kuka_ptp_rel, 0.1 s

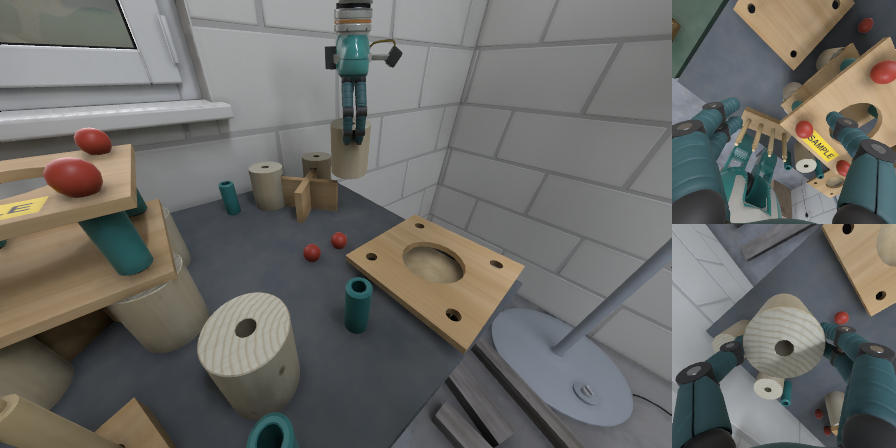R joints 77 84 -69 93 90 -82 -110, 490 -433 206, 7 -9 -99, -74 67 -11, 73, tips 0 -46 146, 12 44 147, -12 44 147. L joints 110 60 -89 90 -72 84 -3, 511 182 296, 1 0 -100, 58 -81 1, 96, tips 0 57 146, 12 -56 147, -12 -55 147. Torso joints 474. Base. Head -46 34. Camera 170 -63 304, 58 -59 -57, -72 -70 0

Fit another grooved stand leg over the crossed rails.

R: PTP_REL {A1 -0.70, A2 -0.06, A3 -0.09, A4 0.08, A5 -0.35, A6 0.91, A7 -0.13}
R: GRIP(58.4)
L: PTP_REL {A1 0.01, A2 0.05, A3 0.00, A4 0.09, A5 0.00, A6 -0.01, A7 0.05}
